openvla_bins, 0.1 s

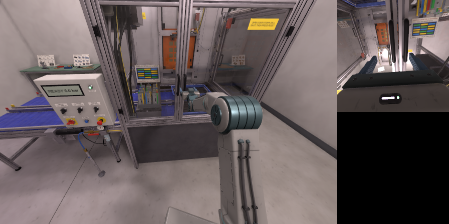R 140 -167 827, -8 -58 81, -100 5 -6, 92. Base. Head 16 35. Camera 1615, 0 -82 -58

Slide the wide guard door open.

126 118 142 128 128 128 157 128 128 128 128 128
